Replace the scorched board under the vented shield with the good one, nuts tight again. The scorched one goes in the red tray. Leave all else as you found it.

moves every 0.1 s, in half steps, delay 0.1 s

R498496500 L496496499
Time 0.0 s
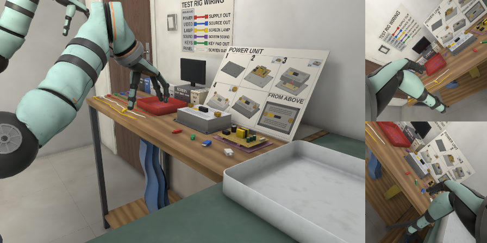C519 R479540407500600500569500573081t513490603i518589604m503590605e438536333 L421500472500600500431500427081t513510603i518411604m503410605e366516440

R498502500e507502495 L496504499
R496518499e515508487 L498518502e492522527
R496536501e523520480 L498536502e495538523
R498546502e525526479 L498546502e506550499
R500550500e527526477 L500554502498500500500e509554488
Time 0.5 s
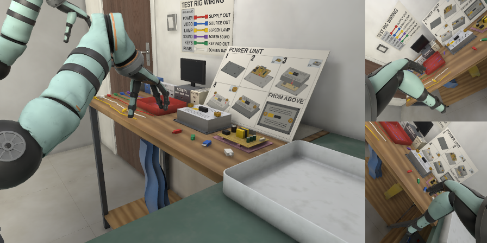C519 R479547407500600500569500573081t513490603i518589604m503590605e441538330 L421507472500600500431500427081t513510603i518411604m503410605e365521443

R498542498500500500500e527524481 L502552502498500502500e510550492
R496534499e528520484 L502552502497500503500e508548502
R496528499e535512481 L499550504497500503500e507546504
R498516500e541502480 L499536504e515538497
Re532488484
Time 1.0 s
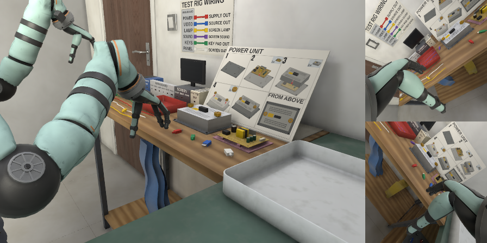C519 R479558407500600499569501573081t513490603i518589604m503590605e448544324 L422522473498600497431497427081t513510603i518411604m503410605e367535441

R498494500
hold
hold
hold
hold
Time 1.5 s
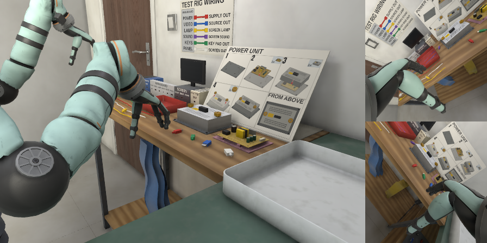C519 R479558407500600500569500573081t513490603i518589604m503590605e452542322 L422522473498600498431497427081t513510603i518411604m503410605e369538440

hold
Li501500500m501500500
Li502500500
Lm502500500
hold
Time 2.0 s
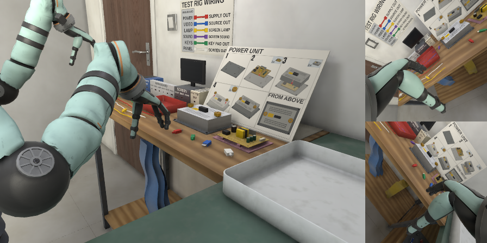C519 R479558407500600500569501573081t513490603i518589604m503590605e452542322 L422523473498600498431497427081t513510603i519411604m504411605e369538440

hold
hold
hold
hold
R496496499
Ri501500500m501500500
Ri502500500
Rm502500500
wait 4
R490496508500502500500t500503501i500494501m500496500 L494502501500512500500t500497501i500507501m500504500
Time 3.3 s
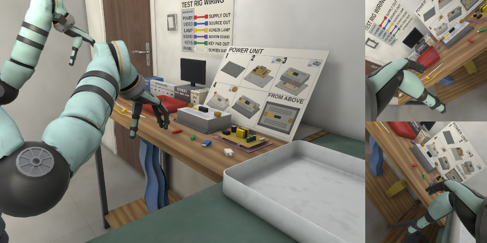C519 R479558407500600500569501573081t513490603i520589604m505590605e452542322 L422523473498600498431497427081t513510603i520411604m506411605e369538440

R483494515500504498500t500509501i500488501m500491500 L494508501500528500500t500491501i500512501m500509500e478512536
R477494520500506498500t500511501i500486501m500488500 L492516500500546498500t500489501i500514501m500512500e454516572
R472494527500506500500t500512500i500488500m500488500 L488524499498564498500t500488500i500512500m500512500e431514602
R464490533500508500500t500511500i500489500m500488500 L486528499498576500500t500489500i500511500m500512500e421504610
R457490538500510500500t500511500i500489500m500488500 L486530499498580500500t500489500i500511500m500512500e424494596
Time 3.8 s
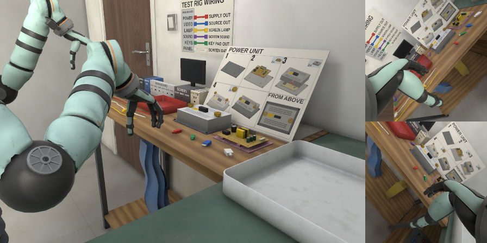C519 R475558411500600500572500570063t513501605i520574606m505578605e452544327 L422527473498600499411498454063t513500605i520426606m506422605e359541454

R454490541500510500500t500511500i500496500m500489500 L486528499496580499500t500489500i500504500m500511500e444494560
R454490543502512500500t500505500i500496500m500495500 L486528499496580499500t500495500i500504500m500505500e471502522
R453490545502512500500t500504500m500496500 L488528497497580497500t500496500m500504500e490504506
R451490547500512500500t500499500i500499500m500499500 L488528497498580498500t500501500i500501500m500501500e499498504
R451490547500512500500t500505499i500497499m500496499 L488528497498580500500t500495499i500503499m500504499e505490507
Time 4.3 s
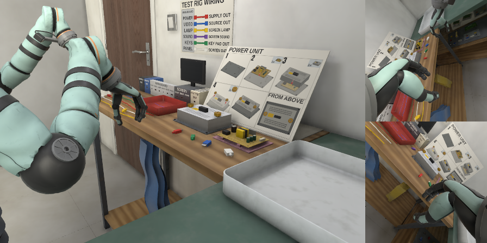C519 R463556423500600500579500562040t513512605i520565606m505565605e450547343 L419535472498600501404498529040t513488605i520435606m505435605e347541467

R451488547500512500500t500501500i500499500m500499500 L488528497498580500500t500499500i500501500m500501500e502478519
R451488545500512500500t500504500i500497500m500498500 L488528497498580500500t500496500i500503500m500502500e497466532
R452490543500512498500t500500501i500501500m500501500 L488528497500580500500t500499500i500499500m500499500e500458537
R454490541500510498500m500501500 L488528497498578500500m500499500e504450538
R459490538500510500500t500499500 L490528498498578500500t500501500e512446531
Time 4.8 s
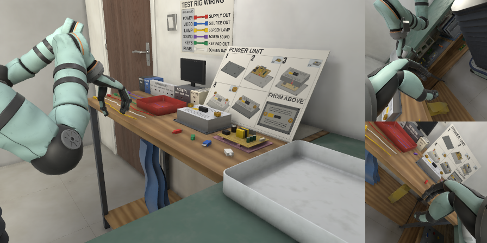C519 R450554436500600500586500552034t513515605i520562605m505563605e441550362 L416544472499600501452498588034t513484604i520438605m505438605e347534474

R467492532500508500500 L490526498498574498500e518444522
R473494523500506500500 L490522498498568500500e521448515
R478494516502506500500 L492516498500550500500e521458509
R483494513 L495510497500532500500e516472503
R489494506 L497502497500516500500e510486500
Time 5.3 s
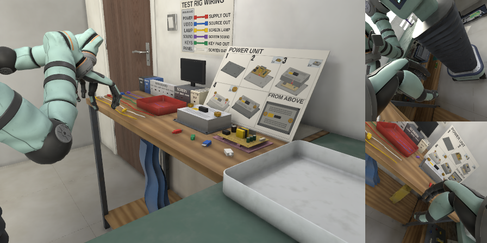C519 R442553445500600500589500545037t513515605i520564605m505564605e432551373 L414552472500600500515500599036t513485604i520436605m506436605e351520480

hold
hold
hold
hold
L498496498
R499494496 L497494495
